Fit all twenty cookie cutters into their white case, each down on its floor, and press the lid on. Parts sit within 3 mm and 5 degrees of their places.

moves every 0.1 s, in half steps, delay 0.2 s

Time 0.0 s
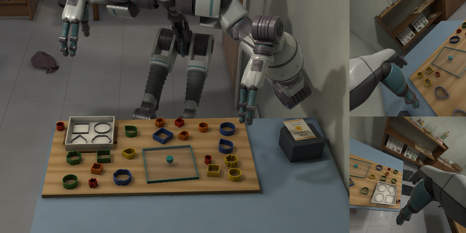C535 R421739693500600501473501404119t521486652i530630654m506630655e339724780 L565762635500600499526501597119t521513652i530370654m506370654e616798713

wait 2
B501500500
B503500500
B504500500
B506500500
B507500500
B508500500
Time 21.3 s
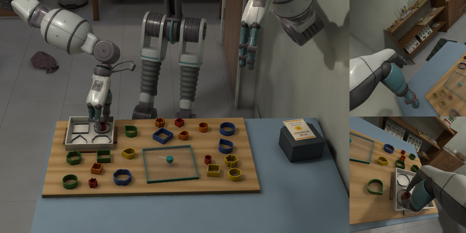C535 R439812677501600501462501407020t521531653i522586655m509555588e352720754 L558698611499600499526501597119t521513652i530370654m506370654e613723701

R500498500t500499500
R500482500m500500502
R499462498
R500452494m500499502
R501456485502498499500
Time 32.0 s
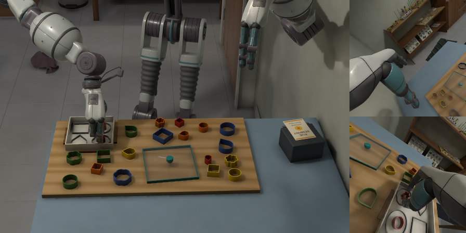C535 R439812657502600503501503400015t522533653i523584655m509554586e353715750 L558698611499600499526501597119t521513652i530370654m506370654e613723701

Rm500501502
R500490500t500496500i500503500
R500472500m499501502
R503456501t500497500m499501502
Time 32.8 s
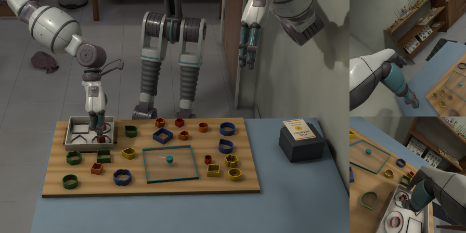C535 R440803658502600502502502400021t521529653i523587655m508554593e352711750 L558698611499600499526501597119t521513652i530370654m506370654e613723701

R587488534500474500500
R598496539500470500500
R603500541500470500500
R602500540498470501500
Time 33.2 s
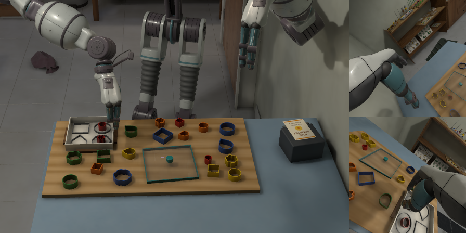C535 R455799664502600502517502402021t521529653i523587655m508554593e354708746 L558698610499600499526501597119t521513652i530370654m506370654e613723701

R603500541498468501500
R603500541500468500500e544502456
R603500541500468500500e547500452
R603500541500468500500e552502453
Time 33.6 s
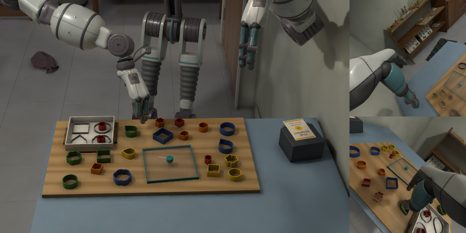C535 R476799672500600502539501408021t521529653i523587655m508554593e361711738 L558698611500600499526501597119t521513652i530370654m506370654e613723701

R603500541499468498500e556504454
R592498536499472498500
R576500531500478500500
R556510523500484500500
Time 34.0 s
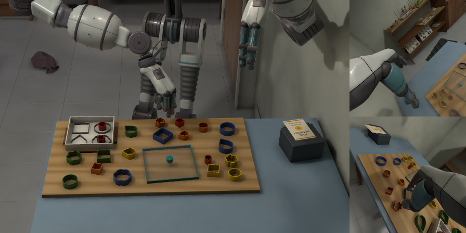C535 R497799680500600501559501419021t521529653i523587655m508554593e372711728 L558698610500600499526501597119t521513652i530370654m506370654e613723701

R537526515500488500500
R522540509
R509544503499496498500
R503534501
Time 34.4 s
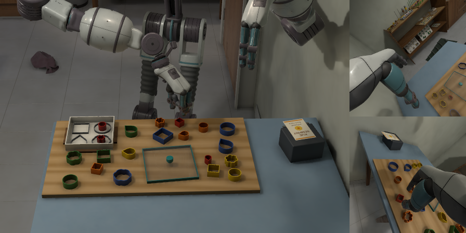C535 R508802685499600501567501426021t521529653i523587655m508554593e381713723 L558698611500600499526501597119t521513652i530370654m506370654e613723701

hold
hold
R499500498
hold
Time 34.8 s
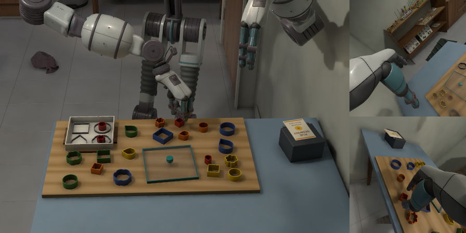C535 R509808685500600501568500427021t521529653i523587655m508554593e382717723 L558698610499600499526501597119t521513652i530370654m506370654e613723701

R499508498
R501516497501500502500
R501524497
R501524497
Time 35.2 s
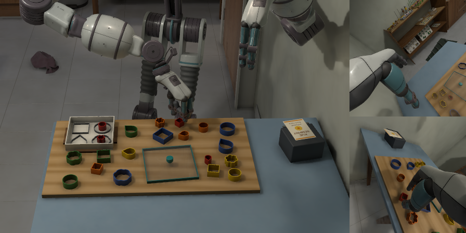C535 R509809685500600501568501427021t521529653i523587655m508554593e382717724 L558698611499600499526501597119t521513652i530370654m506370654e613723701

R500520500
hold
hold
hold
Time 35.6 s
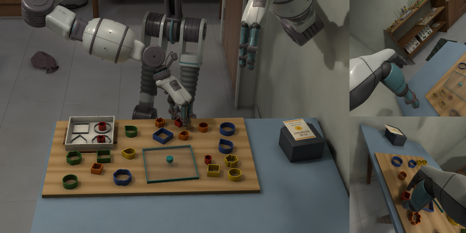C535 R509813684499600501568501427021t521529653i523587655m508554593e384720724 L558698610499600499526501597119t521513652i530370654m506370654e613723701

Rt500504500i500497500
Rt500506500i500494500
Ri500491500
Rt500504500i500495500
Rt500504500i501495500
